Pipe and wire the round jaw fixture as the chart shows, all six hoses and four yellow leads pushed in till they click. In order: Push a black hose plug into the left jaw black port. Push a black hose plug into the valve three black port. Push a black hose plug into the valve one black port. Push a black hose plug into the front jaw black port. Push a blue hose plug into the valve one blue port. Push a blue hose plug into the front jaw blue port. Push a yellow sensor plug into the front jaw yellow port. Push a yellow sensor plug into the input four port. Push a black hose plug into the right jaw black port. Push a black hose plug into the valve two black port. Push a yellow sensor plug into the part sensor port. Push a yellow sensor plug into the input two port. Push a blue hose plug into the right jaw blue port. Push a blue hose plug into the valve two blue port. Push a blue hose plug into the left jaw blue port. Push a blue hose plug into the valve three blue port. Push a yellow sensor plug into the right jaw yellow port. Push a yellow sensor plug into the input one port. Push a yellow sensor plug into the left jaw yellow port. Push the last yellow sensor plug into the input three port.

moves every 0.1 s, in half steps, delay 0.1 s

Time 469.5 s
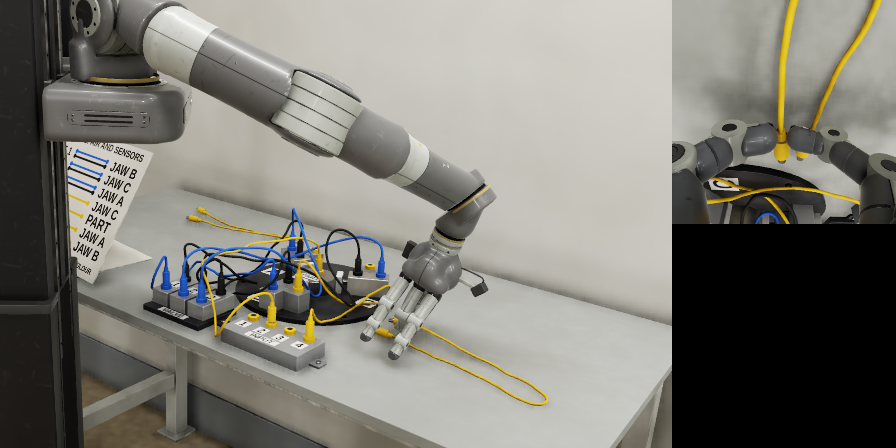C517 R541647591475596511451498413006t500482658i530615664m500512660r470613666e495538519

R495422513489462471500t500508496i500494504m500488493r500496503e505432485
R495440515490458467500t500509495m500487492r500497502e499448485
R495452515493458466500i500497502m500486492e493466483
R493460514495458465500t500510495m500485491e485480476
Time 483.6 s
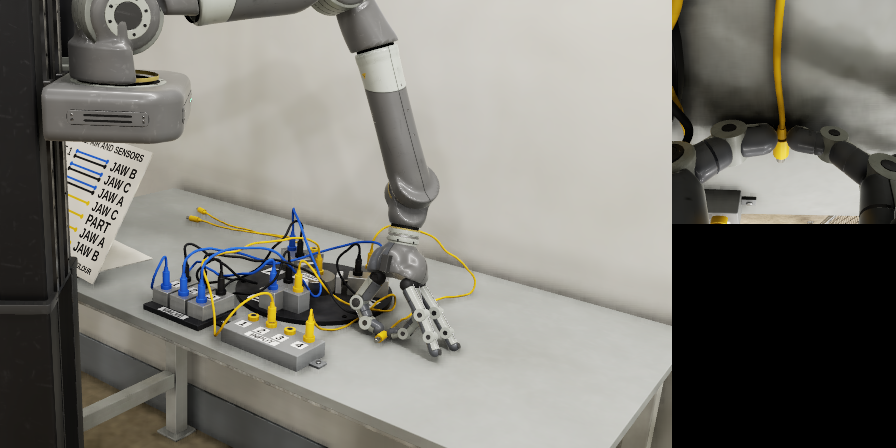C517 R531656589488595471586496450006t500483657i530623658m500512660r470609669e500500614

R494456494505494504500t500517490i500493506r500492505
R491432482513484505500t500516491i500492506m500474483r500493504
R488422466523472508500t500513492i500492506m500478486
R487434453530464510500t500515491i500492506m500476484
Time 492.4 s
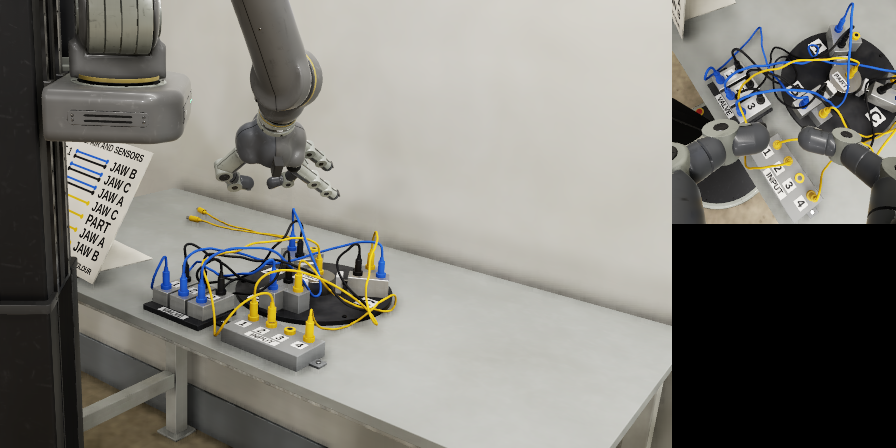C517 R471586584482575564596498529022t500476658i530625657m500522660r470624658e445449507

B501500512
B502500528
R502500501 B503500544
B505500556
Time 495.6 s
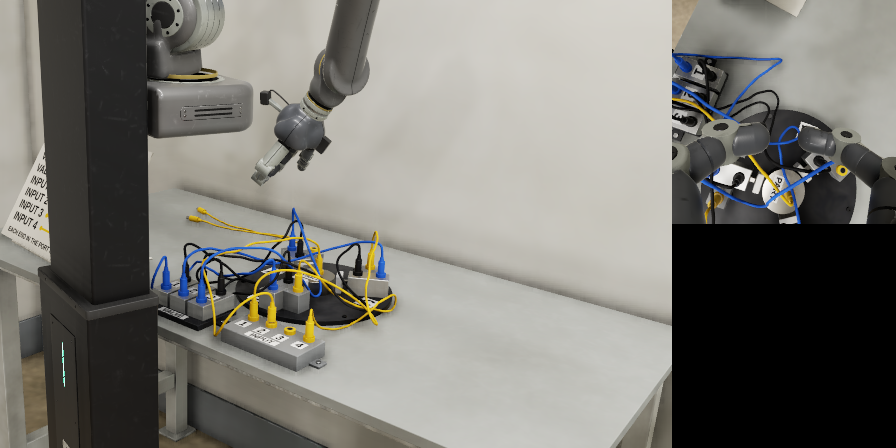C517 R467600645450584521525491596022t500476658i530625657m500522660r470624658e511456587

R464542557505452481500e516524621
R465538562506452482500e500520624
R465532565506452482500e481512626
R463526571507452484500e467508627
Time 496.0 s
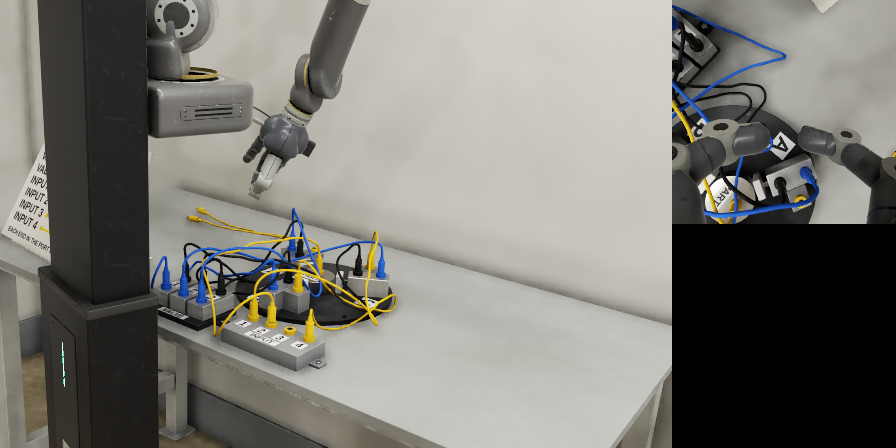C517 R460609658457590506487487598022t500476658i530625657m500522660r470624658e512461613

R460524578509450485500
R458522585510448487500
R456516589511446488500
R456510592512446490500
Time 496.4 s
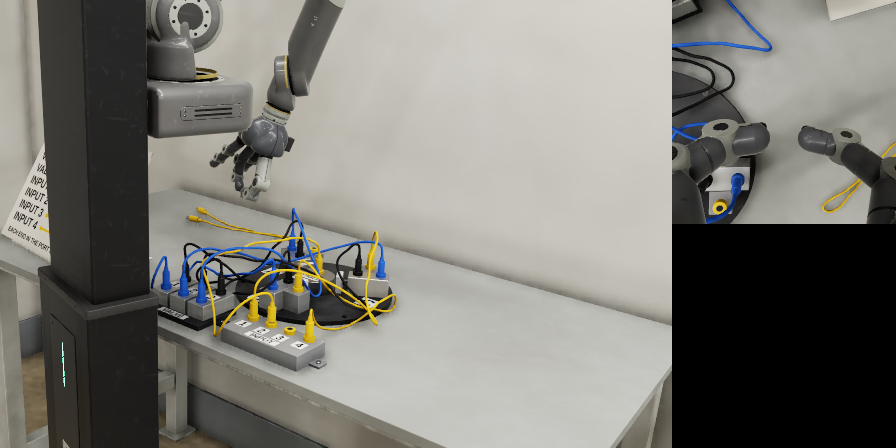C517 R451614676466594497448484584022t500476658i530625657m500522660r470624658e503465639

R456508595512448490500
R457508596511448491500
R456508592512446493500
R459510587515446493500
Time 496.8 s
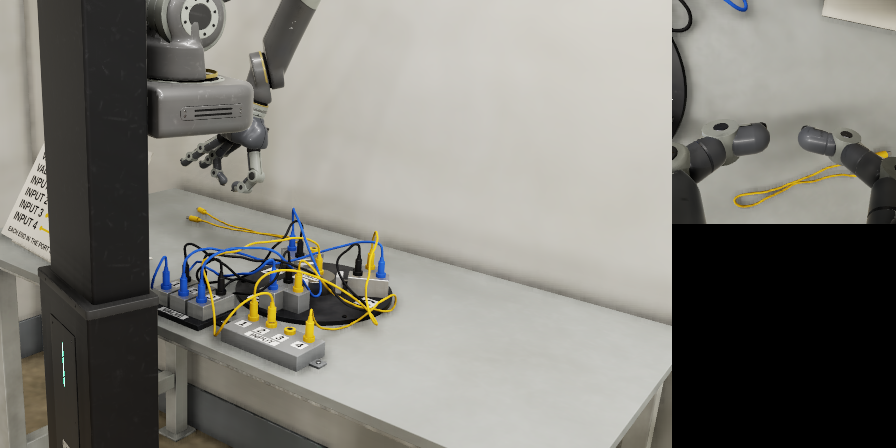C517 R442617697474596492418482554022t500476658i530625657m500522660r470624658e493472655

R461512583515448493500
R463512579515448493500
R466514576518448493500
R468516569518448493500
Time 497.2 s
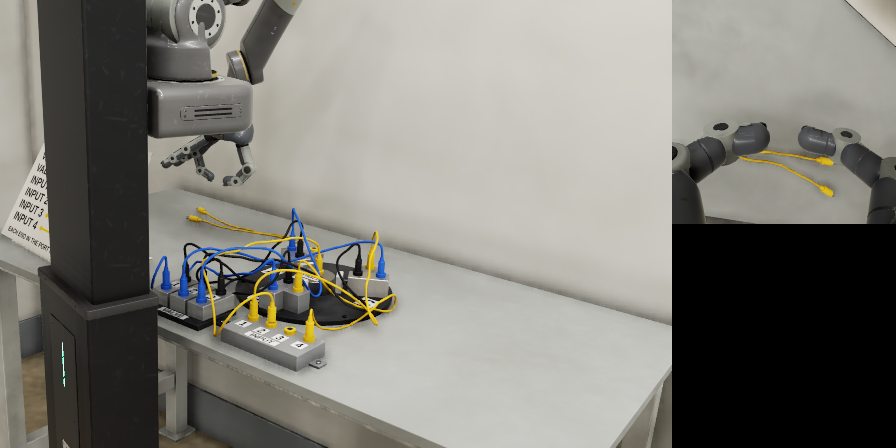C517 R434619715482598493403483514022t500476658i530625657m500522660r470624658e484479667

R471518562519448495500
R474520560520448496500
R474520557520448499500
R476522553521450501500
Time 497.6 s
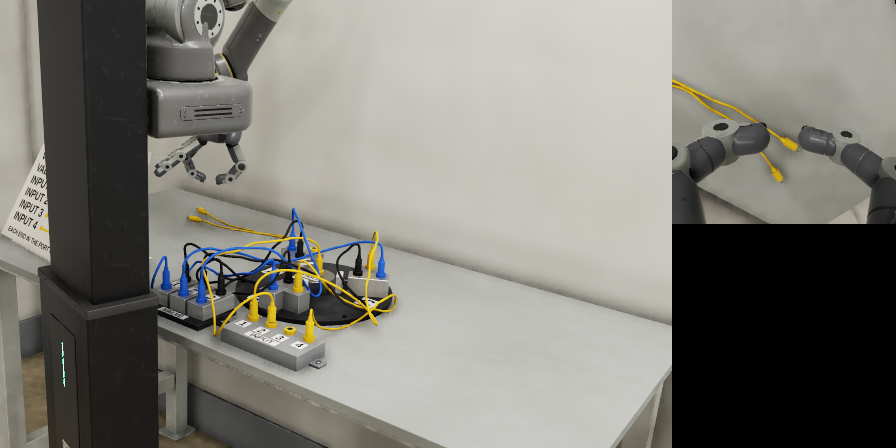C517 R427624729486599500405487472022t500476658i530625657m500522660r470624658e478487673

R476524550523450502500
R476526550521448504500
R479530550521448506500
R481538549520450509500
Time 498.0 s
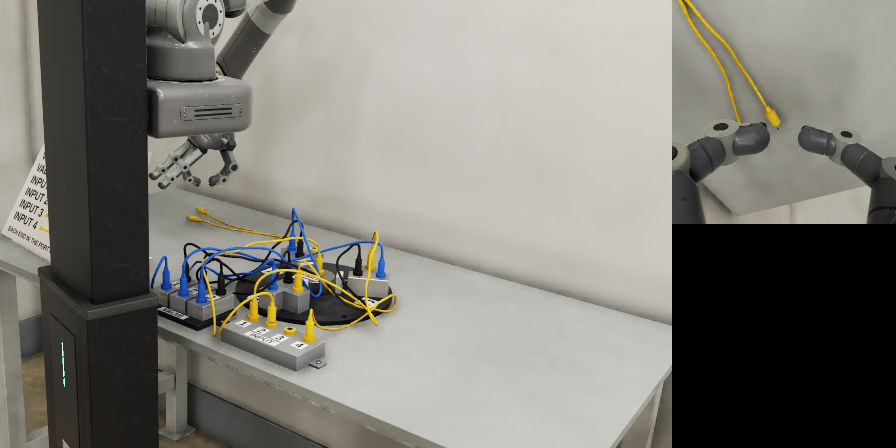C517 R422629741482598509424492435022t500476658i530625657m500522660r470624658e478497676

R481546546519452511500
R485552535515462509500
R489554524509476505500
R494536512505488503500e504548502
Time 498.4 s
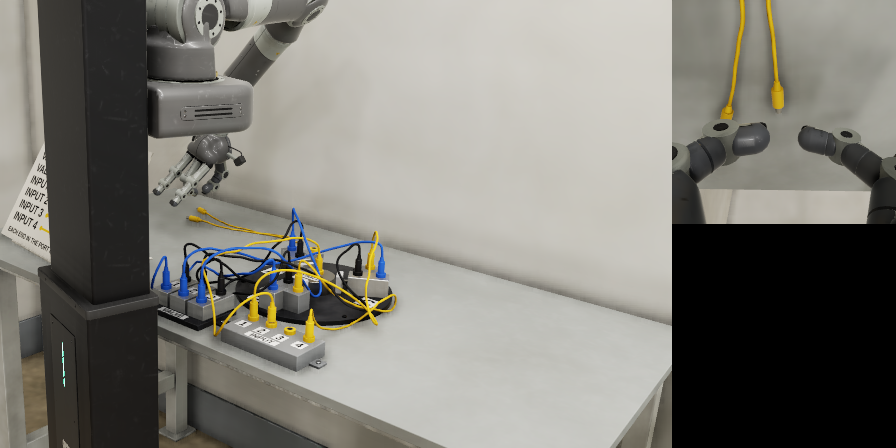C517 R418640750472595512450496414022t500476658i530625657m500522660r470624658e480514678

R498514504
hold
hold
R500520497
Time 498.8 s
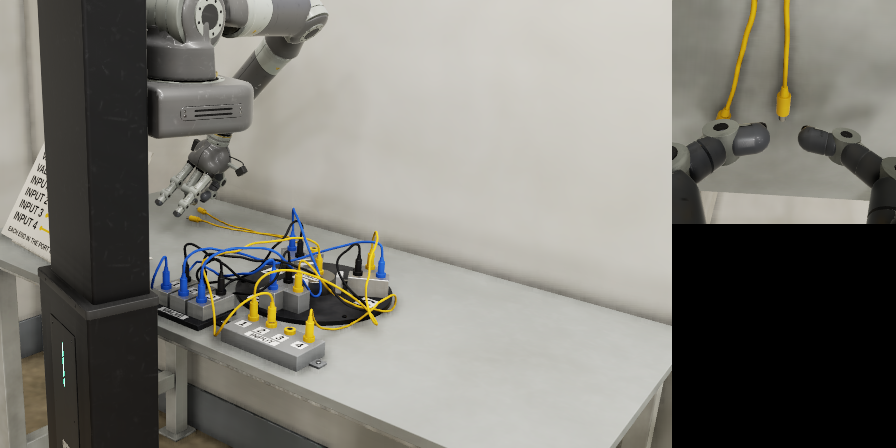C517 R417643751471595513453497412022t500476658i530625657m500522660r470624658e481517677

R502542496
R499552496
R500550497
R502540499
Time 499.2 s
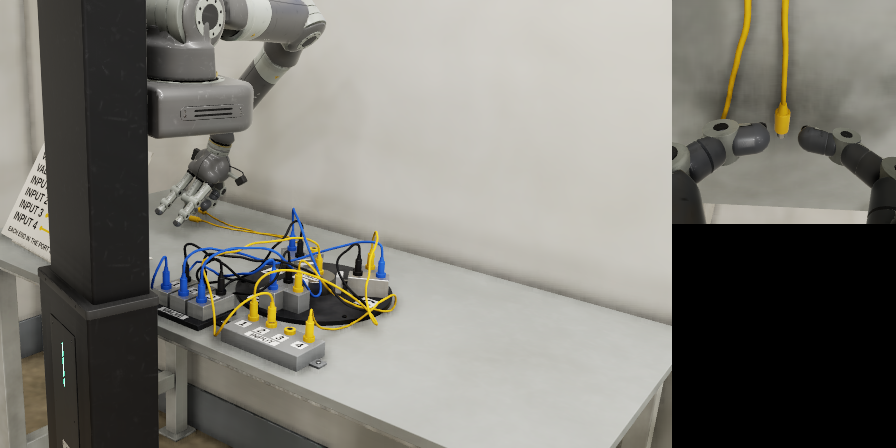C517 R417652751471595512453497412022t500476658i530625657m500522660r470624658e479525678

R500524500
R500512500
hold
Rt500499501
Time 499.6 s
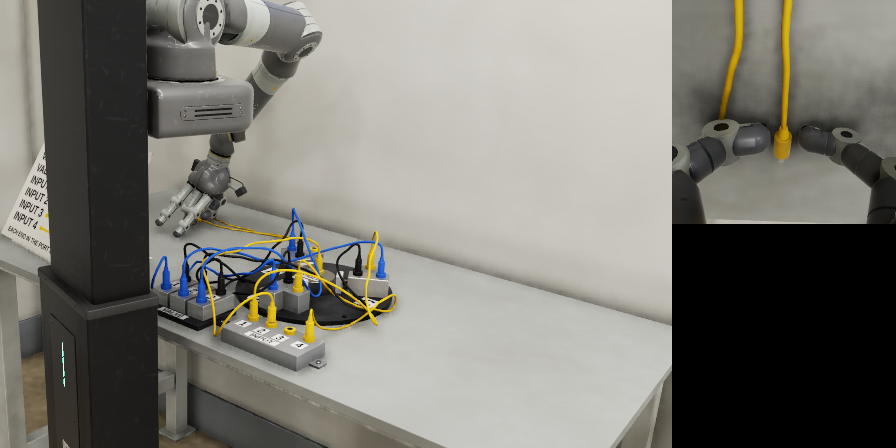C517 R418656751471595513453497412022t500477657i530626656m500522660r470624658e478527678

Rt500503501m500496500
Rt500504501m500495500
hold
Rt500503501m500495500
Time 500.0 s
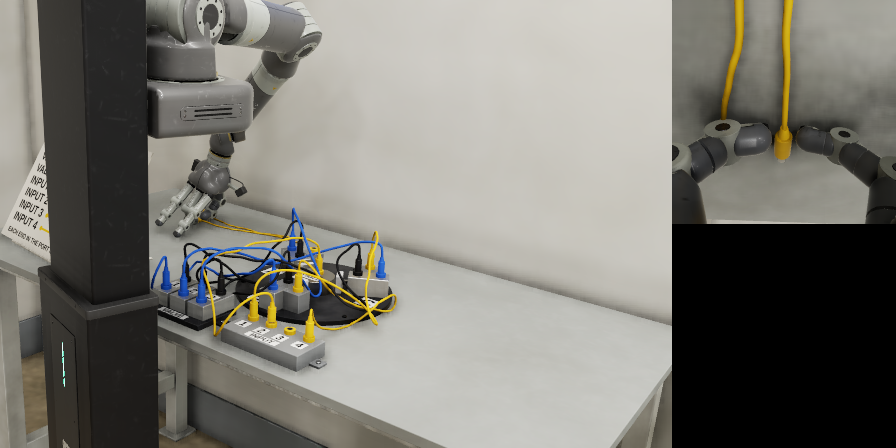C517 R418656751471595513452497412015t500479657i530626656m500518660r470624658e478527678

Rt500503501m500495500
Rm500495500
Rt500503500m500500501
Rt500503498i500496504m500493496r500499501
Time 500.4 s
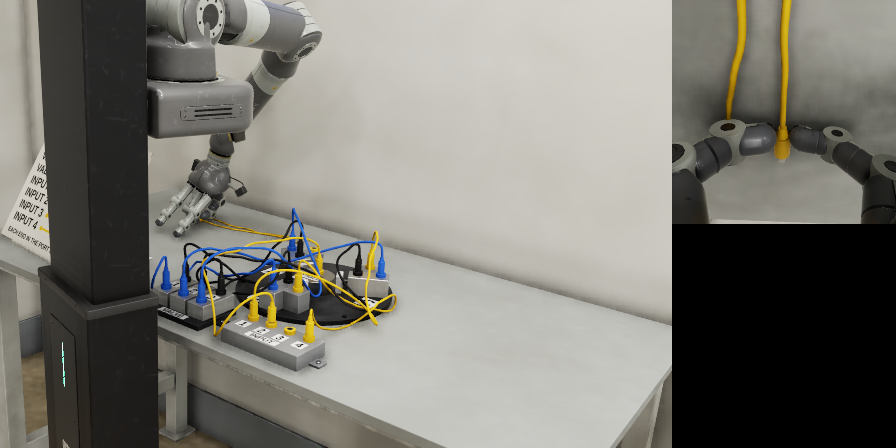C517 R418656751471595513452497412009t500482658i530626656m500514660r470624658e478527678

Rt500502499i500494505m500494497r500498502
Rr500497502
Ri500495504r500497502
R499504498i500493506
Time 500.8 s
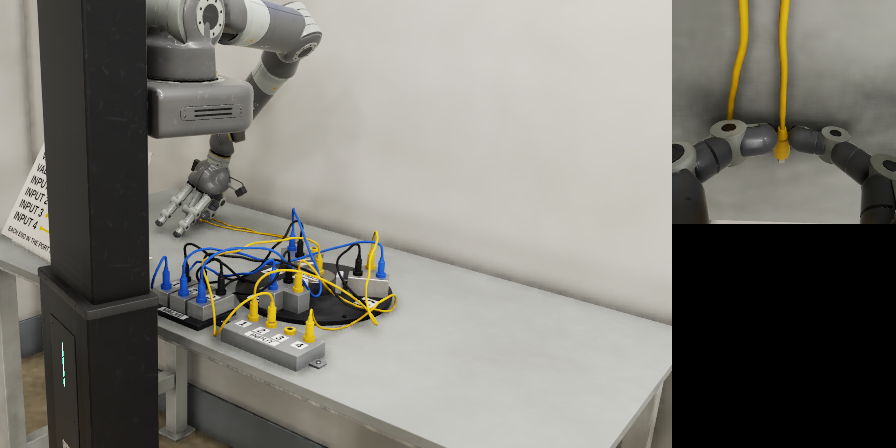C517 R417656751471595512453497412008t500482657i530625657m500513660r470621660e478527678

Rr500497503
hold
R502498499
R502472493500504497500r500501499
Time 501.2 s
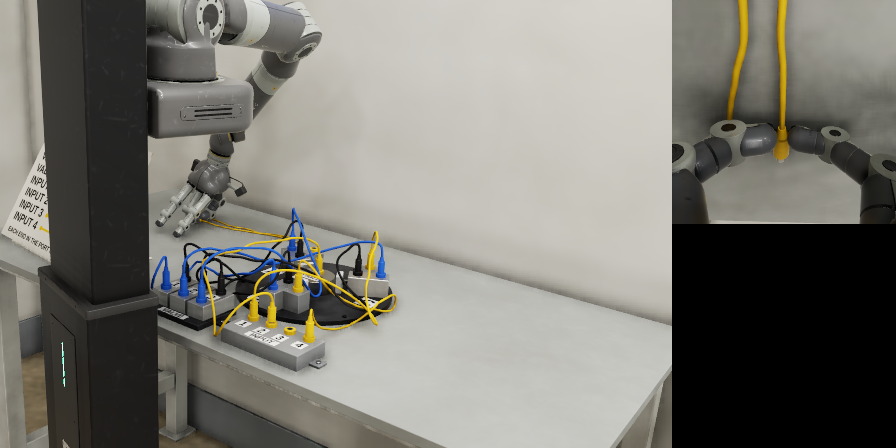C517 R417656750471595512453496412007t500482657i530623658m500513659r470619662e478527678

R504440486498510494500
R510422464490522488500t500504499i500496503m500494498r500501499e494400505
R516422443481534479500t500504498i500497502m500493497e480388504
R518434434475540479500t500505498i500497502
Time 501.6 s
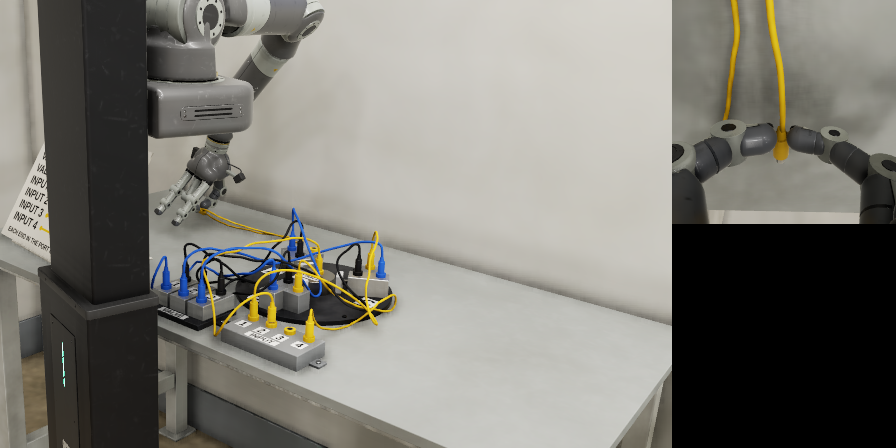C517 R419644745479597510442495419007t500482658i530617663m500512660r470617664e477507679

R519448431471542480500t500506497i500497502m500491495r500502499
R521462427466542481500
R521468427466542484500i500497502m500490495r500501499
R522474428464542488500t500507497m500489494r500499501
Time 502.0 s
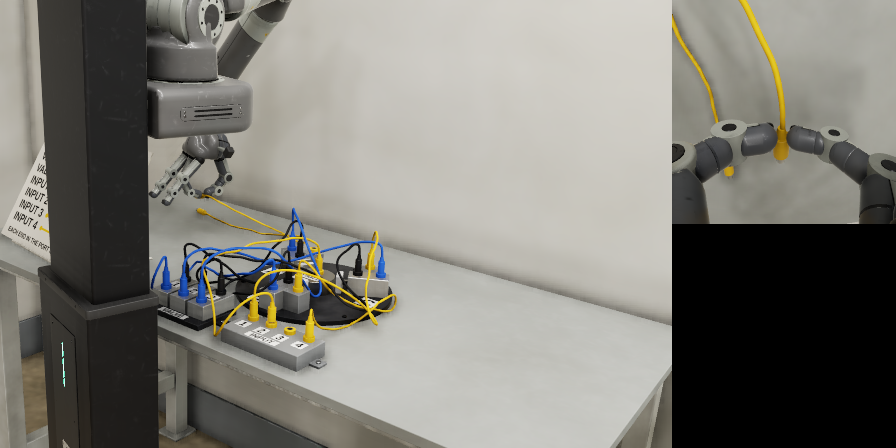C517 R424633729493600493418491443007t500482658i530614665m500512660r470617663e472493678

R525476429462542492500i500497502m500488493r500496503
R533478430462544495500t500508496m500487493r500497502
R540476432465546498500
R548476435467546501500t500509495i500498502m500486492r500498501
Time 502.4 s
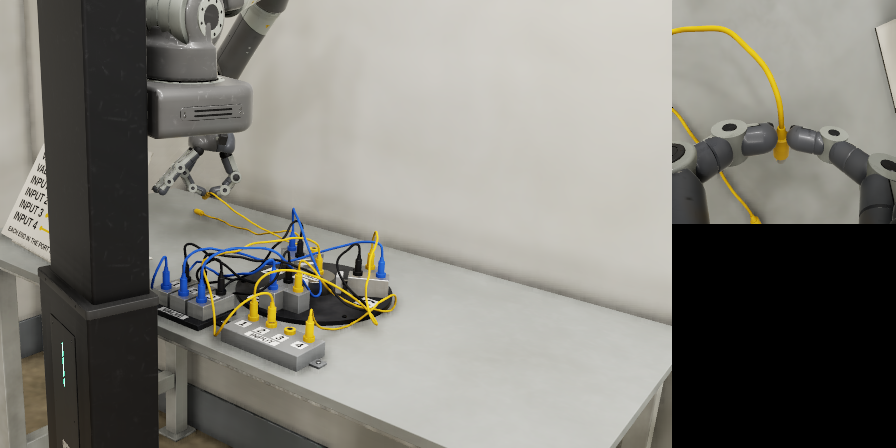C517 R430628713493595470404485476006t500482658i530611667m500512660r470614666e476491676

R556476439468546505500t500510495i500497502m500485491r500496503
R567476443471548508500m500484491r500495503e579510457
R578476447473550511500t500511494i500497502m500483490r500495503
R592476451479550512500
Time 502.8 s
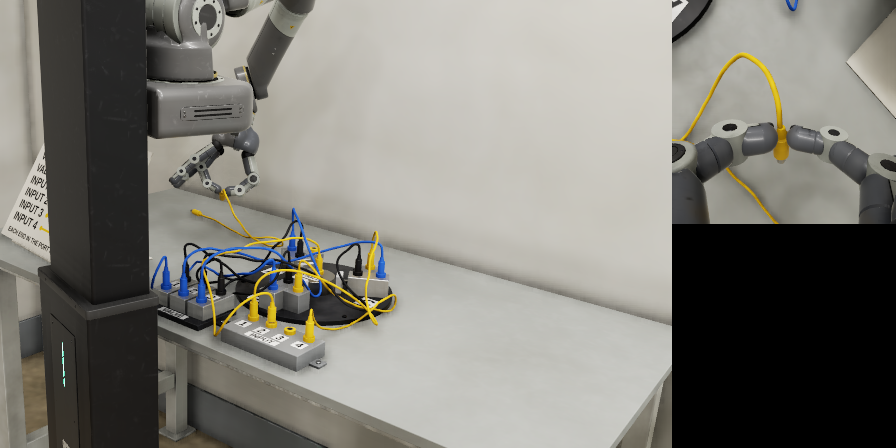C517 R443622700476587456403480515006t500483658i530608669m500512660r470610668e492491666

R601476457483550514500i500498501m500482489r500497502
R610478465486552514500t500512493i500497501m500481488r500497502
R617480470490552513500
R615482471489552512500i500498501m500480487r500497502
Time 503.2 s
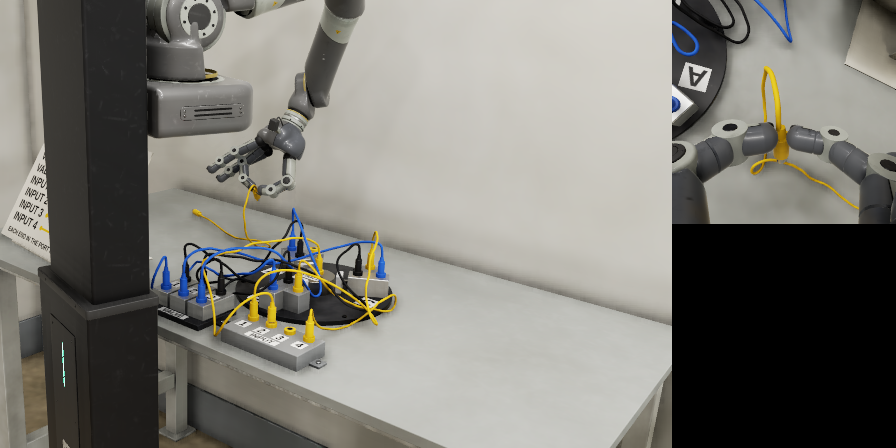C517 R465617691451578462419475554006t500483658i530605671m500512660r470606670e511491647

R609486469486552514500t500513492i500498501m500479486r500497501
R592492467483550517500
R578498466479546519500t500514491i500498502m500478485r500498501
R558504464475542523500
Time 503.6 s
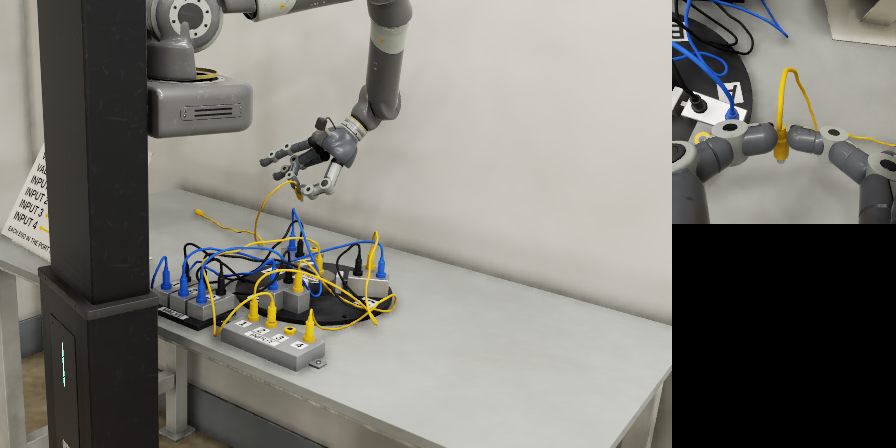C517 R487613684430568477449476583006t500483658i530603672m500512660r470603672e522497632

R537512463472540525500t500515491i500497502m500477484r500498502
R517520463471536528500
R504526463472532533500m500476484r500496502
R498538466472532535500t500516490i500497501m500475483r500497501
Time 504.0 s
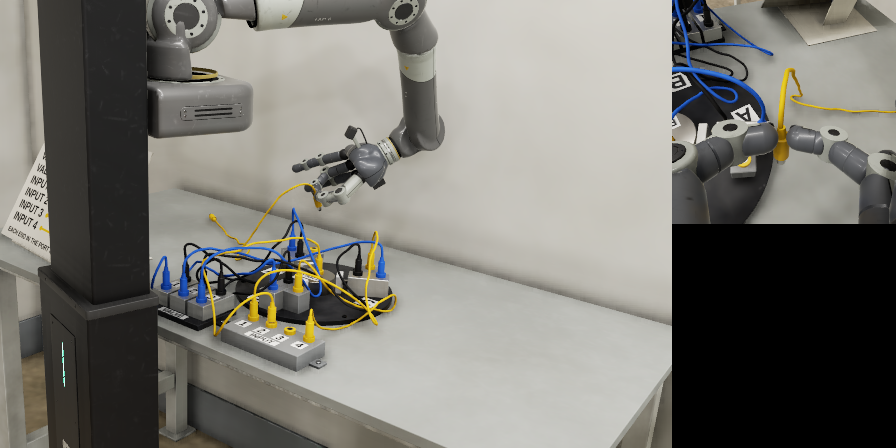C517 R494616676413548488480488597006t500483658i530601674m500512660r470601674e527511624

R498552468476530534500i500497501m500474482
R496560475484522525500t500517489i500497501m500473481r500498501
R496560485493512513500i500498501r500497501
R496536495497506505500
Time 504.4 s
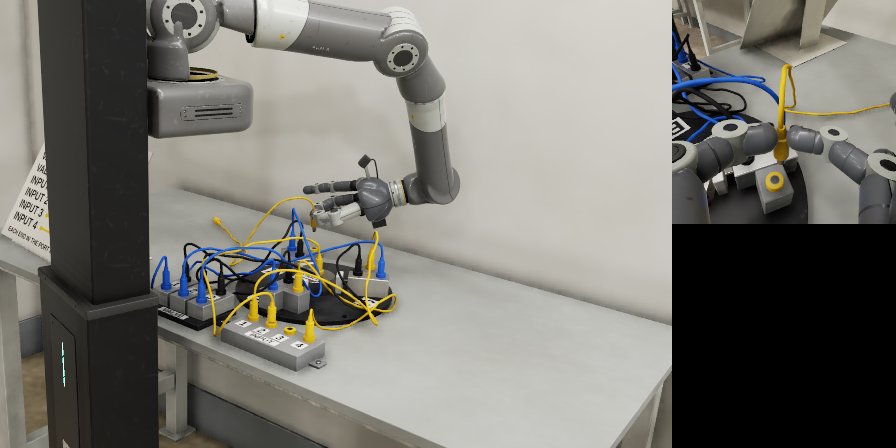C517 R494627670404527501501500600006t500483658i530597675m500512661r470598675e527531620

R499512498t500516490i500498501m500475482r500497501
Rt500517489i500498501m500472480
Rt500515491i500497501m500477484r500498501
Rt500511493i500494503m500481488r500494503
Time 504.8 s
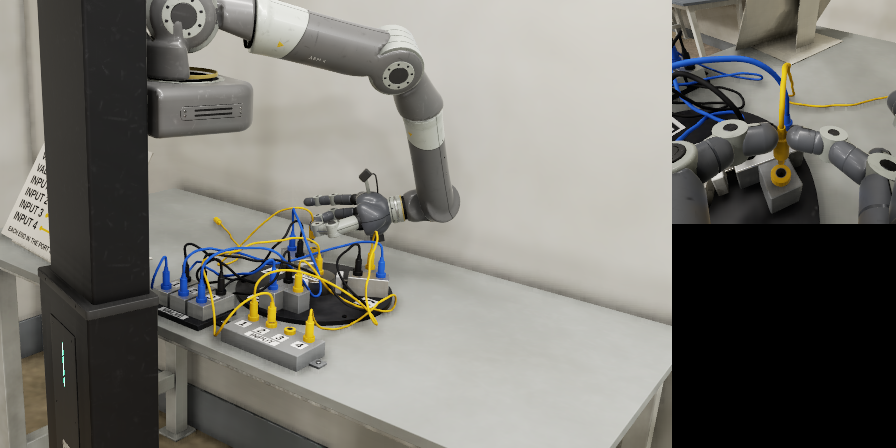C517 R493630670403526502502501600006t500483658i530595676m500512661r470595676e527533620

R501500502t500508495i500495502m500486492r500495502
R504504502498498501500i500498501r500499501
R510508502495498504500i500502499r500502499
R510508502
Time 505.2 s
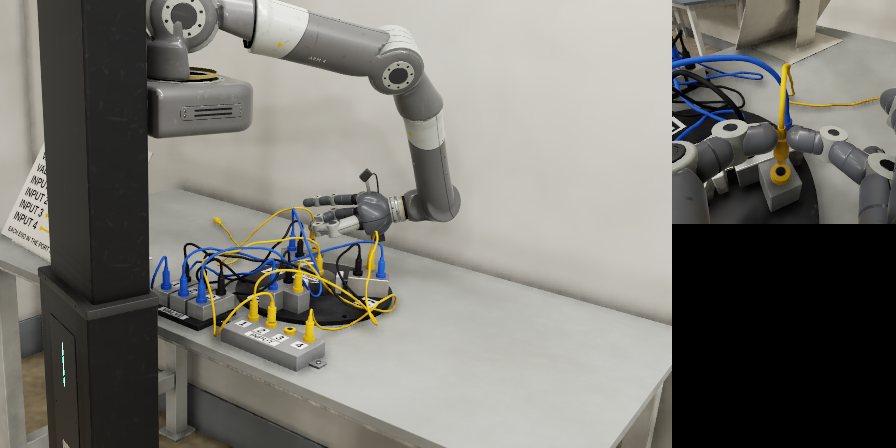C517 R494630670403525501502502600006t500483658i530591678m500512661r470591678e526535622

R508508501
R502508499
R494510499i500502499r500502499
R496510501
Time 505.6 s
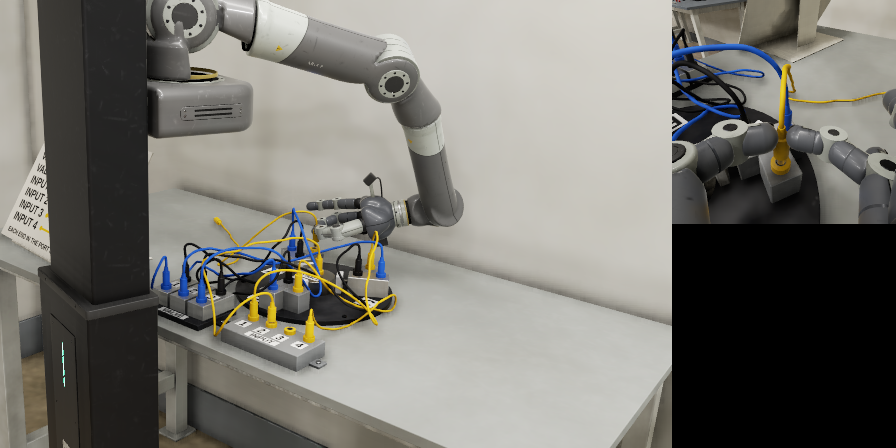C517 R495632671403524501502503600006t500483658i530593677m500512661r470593677e525538622

R497508500
R500508500
R503512500
R503514500t500509495m500485491
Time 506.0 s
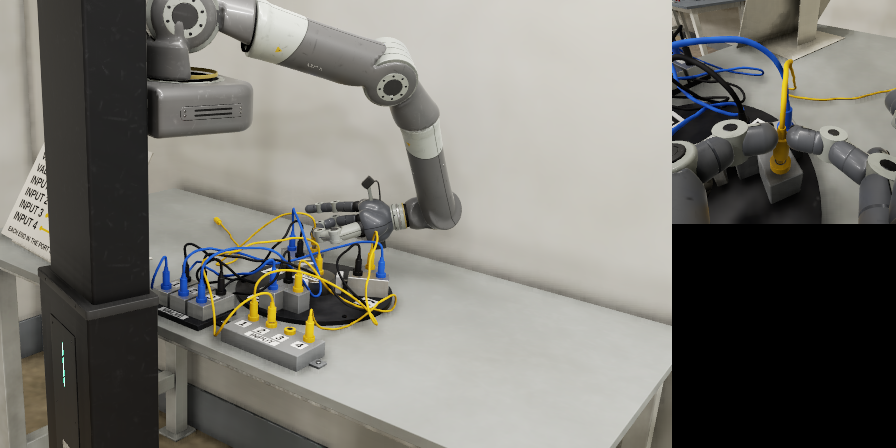C517 R495634671403524501502503600006t500483658i530594676m500512661r470594676e524540623

R502514499t500511494m500482489
R502516499t500513492m500479486
R502518499t500514491m500477484
Rt500516490m500475482
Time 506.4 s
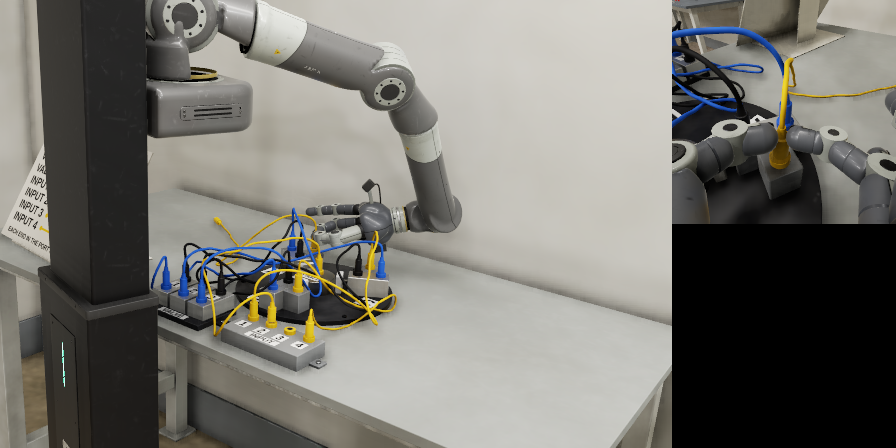C517 R495636671403524501502504600006t500483658i530594676m500512661r470594676e523542624

Rt500518489m500473481
hold
hold
R502506499500500500500t500509494m500485491
R502502499t500500499m500499500
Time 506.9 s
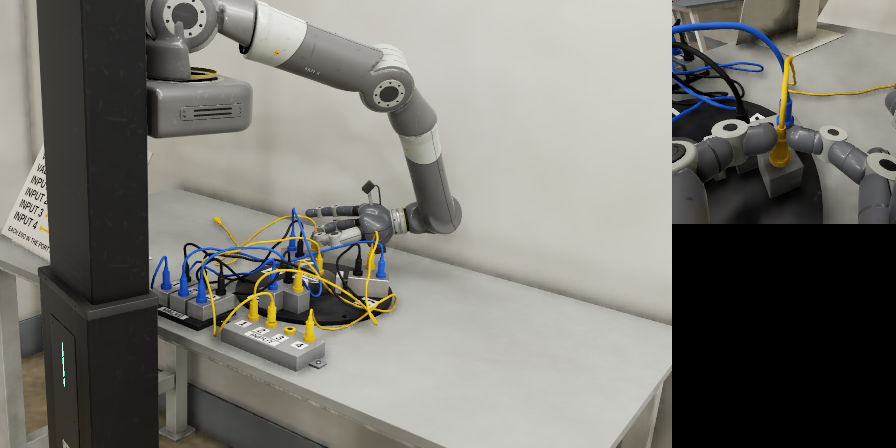C517 R495636671403524501502504600006t500483658i530594676m500512661r470594676e524542623

Rt500498500m500501500
Rt500497500m500503500
Rt500496500m500504500
Rt500492500i500509496m500510499r500509496
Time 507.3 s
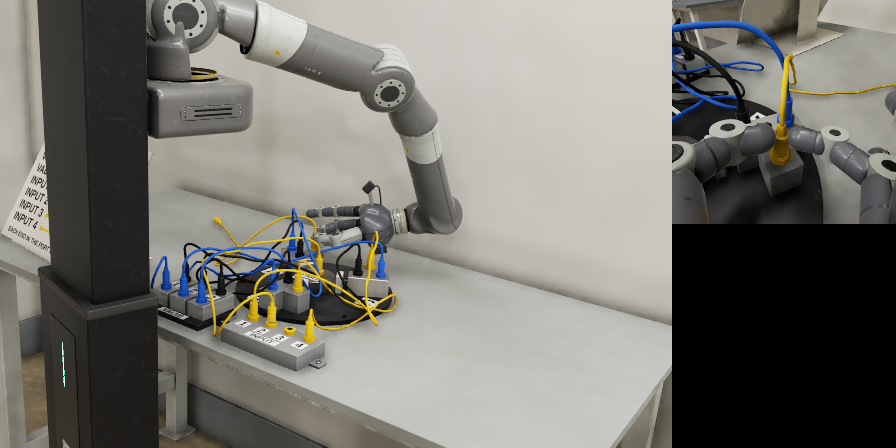C517 R495637671403524501502504600011t500480658i530594676m500514661r470594676e524542623

Rt500494500i500519490r500519490
Rt500498500i500520489m500506500r500520489
Ri500516489m500501500r500517488
R513498500i500511491r500512490
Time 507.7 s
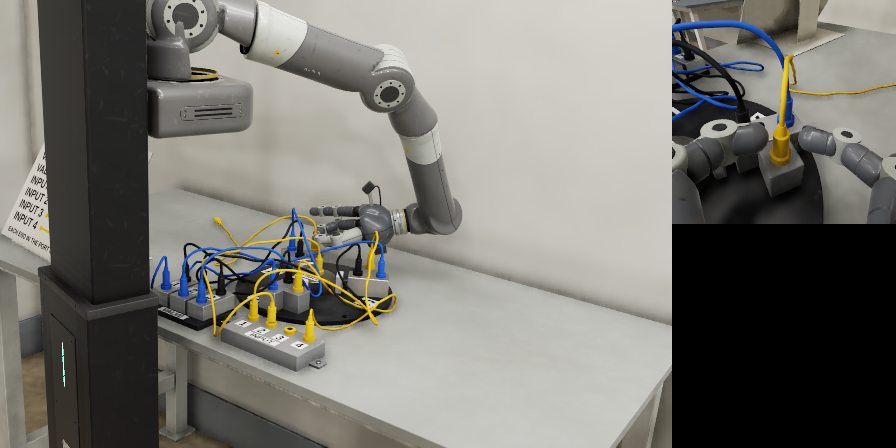C517 R495637671403524501502504600023t500476658i530616665m500522660r470615665e524542623

R538492500i500505496r500509492
R554482500i500506495
R554468503500500497500r500504497
R533456512501496489500i500505496
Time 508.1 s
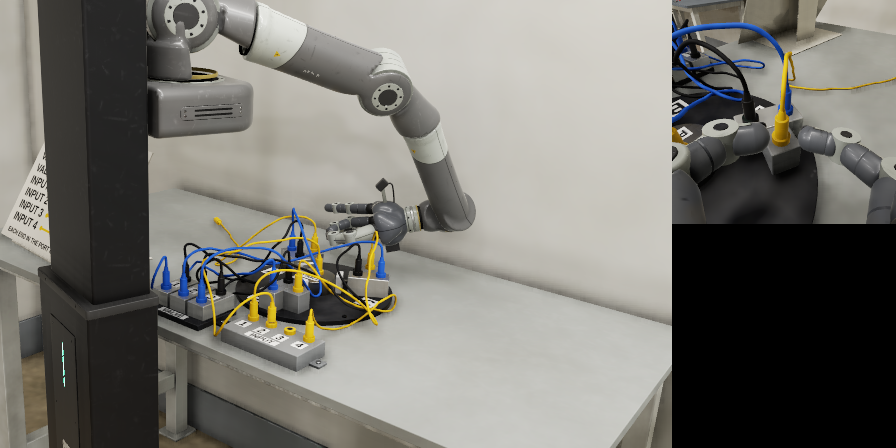C517 R505632671403525501502503600022t500476658i530619662m500522660r470624657e523543624

R503448523504494479500i500505496e525412490
R480444532504494473500i500505496e524384486
R469444538505492468500i500503497e513372494
R455446546507492461500
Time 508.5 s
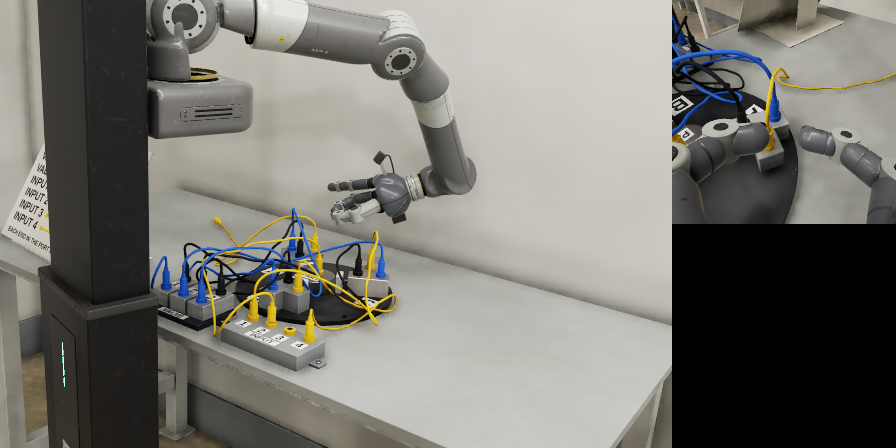C517 R503621677410543497497501600022t500476658i530623658m500522660r470625657e527520623

R442448552510490456500
R430452557512488452500
R422454560513488449500
R416458558513482449500
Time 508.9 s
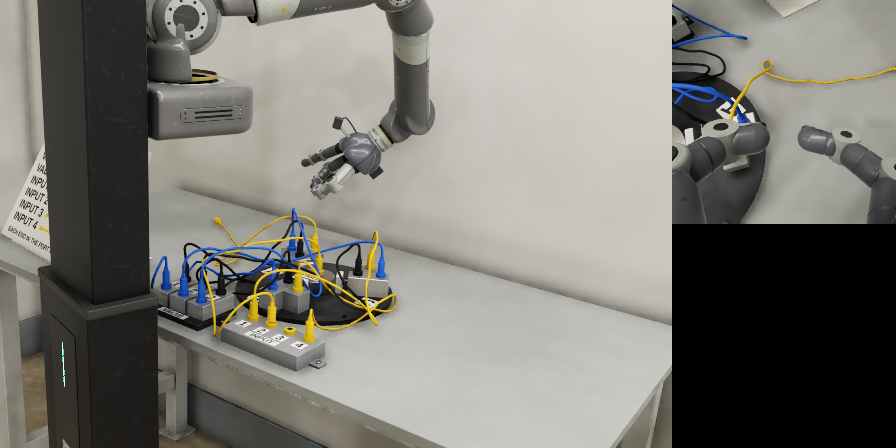C517 R489612690431572495488496599022t500476658i530625657m500522660r470625657e521489628

R410464554511476450500
R406472553511472453500
R408478549510468456500
R412484540510466461500
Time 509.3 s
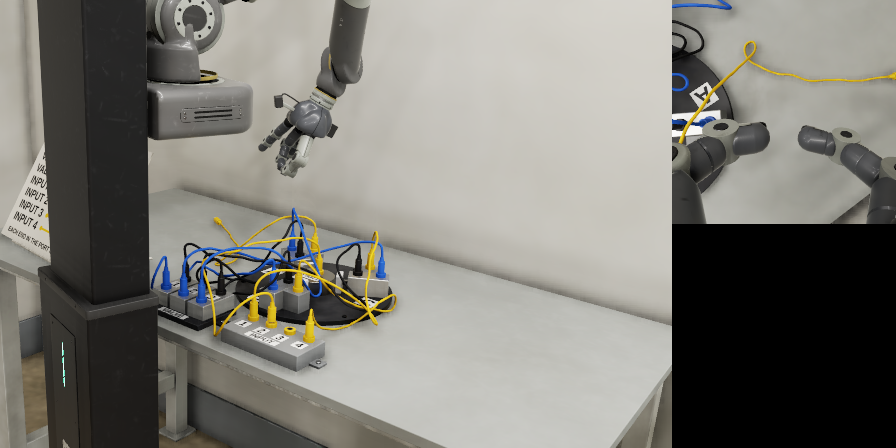C517 R469606701463592490466497594022t500476658i530625657m500522660r470625657e499466644

R415488535510464464500
R418492533509462467500
R419496530508460468500
R419498527509460470500
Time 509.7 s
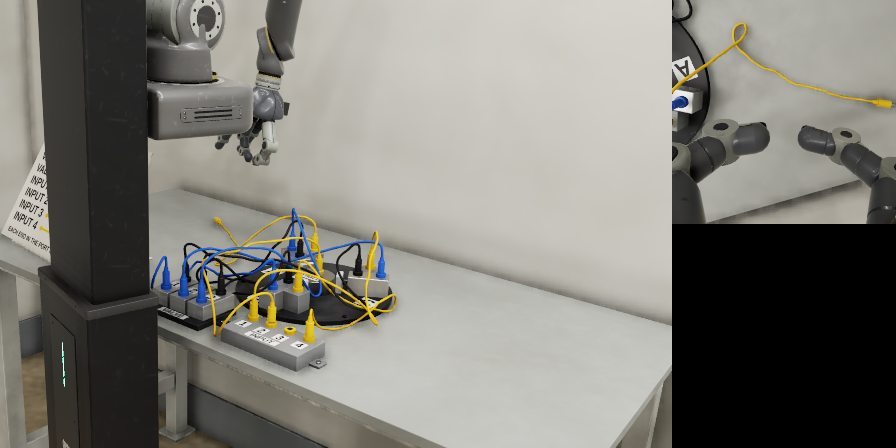C517 R452604708490599489440503580022t500476658i530625657m500522660r470625657e474457658

R419500524512458470500
R422504524513454472500
R423506526515452475500
R429510529517452476500
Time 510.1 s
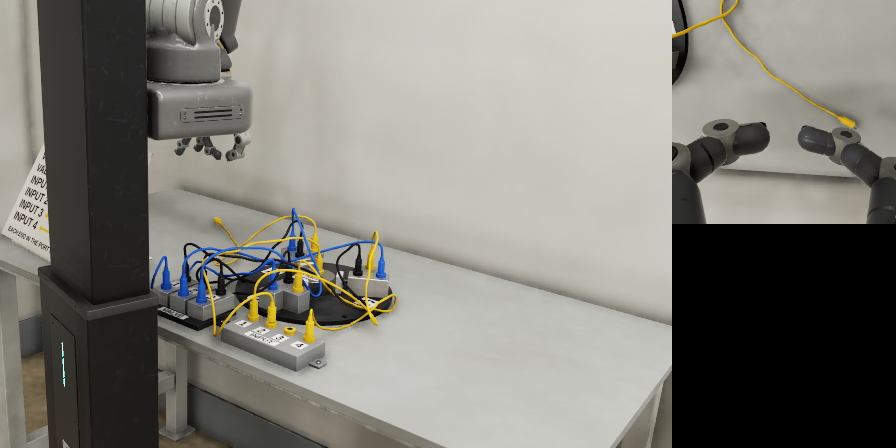C517 R434605715513599500418511556022t500476658i530625657m500522660r470625657e448454664

R435514532518452481500
R444520535519450485500
R455526539520448489500
R470532545519448495500e442518514
